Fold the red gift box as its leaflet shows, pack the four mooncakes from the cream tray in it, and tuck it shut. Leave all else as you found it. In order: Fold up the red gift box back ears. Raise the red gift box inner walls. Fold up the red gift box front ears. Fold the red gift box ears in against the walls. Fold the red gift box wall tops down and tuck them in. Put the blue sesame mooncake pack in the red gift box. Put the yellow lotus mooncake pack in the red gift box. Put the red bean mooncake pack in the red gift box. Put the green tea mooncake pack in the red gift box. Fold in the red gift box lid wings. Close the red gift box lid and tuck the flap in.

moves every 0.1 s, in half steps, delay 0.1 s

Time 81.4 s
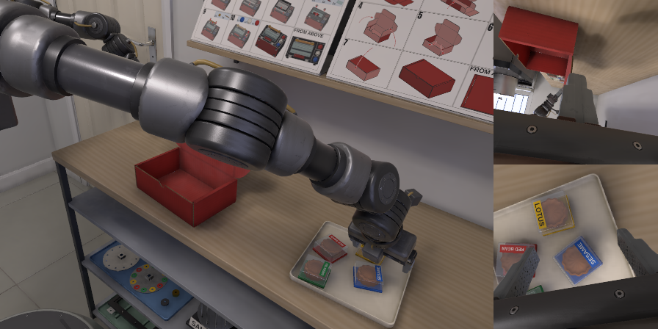C532 R579643392534584542578500437096e500552351 L439621511558564450566500575000e337569549

R501498480
hold
R500500500
hold
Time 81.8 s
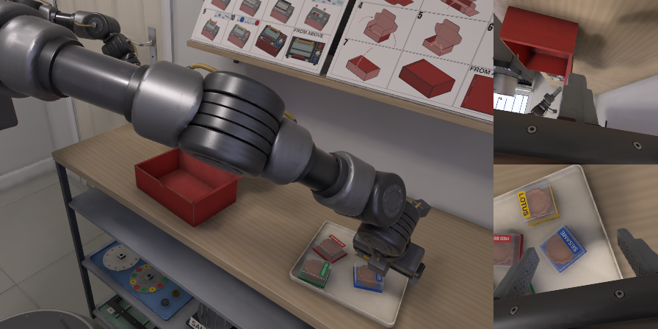C532 R579642386534584542577500437096e499552348 L439622511558564450566500575000e337569549

R494500499500496500492
R478500499500482500500
R466498496500470500500
R462498495500468500500
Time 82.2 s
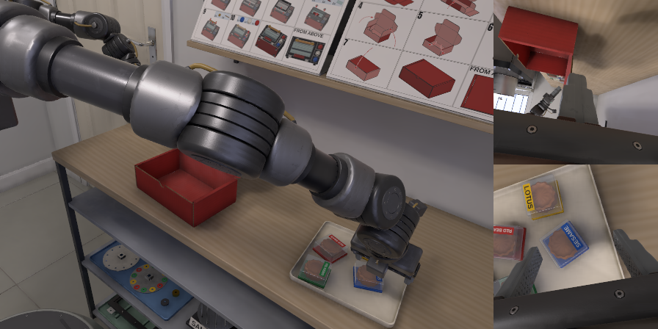C532 R576643386531584545582500443088e498552347 L439622511558564450566500575000e337569549

R468498497500472500500
R480500497
hold
hold
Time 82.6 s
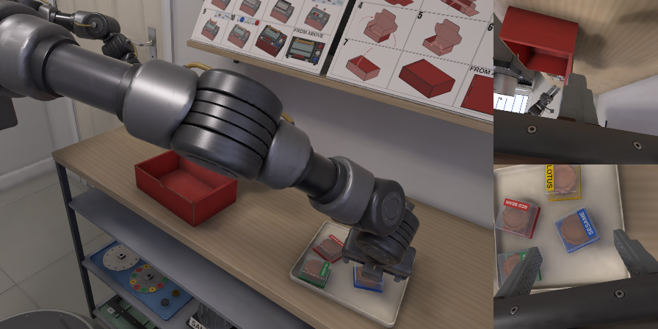C532 R571643385523584549590500457088e497550344 L439621511558564450566500575000e337569549

R507524516
R514546530
R515556534
R514548528500500500500
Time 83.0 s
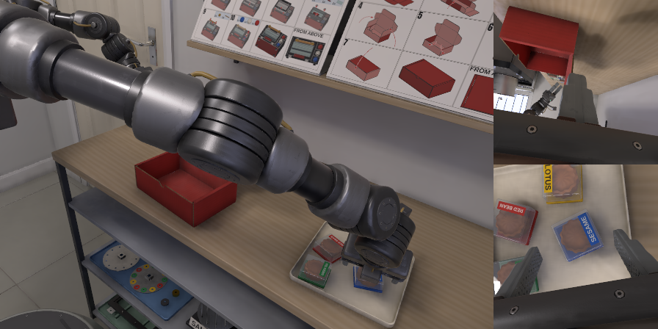C532 R573649389523584549590500457088e499555349 L439621511558564450566500575000e337569549

R507528516
R501508504
hold
R500498500500500500467
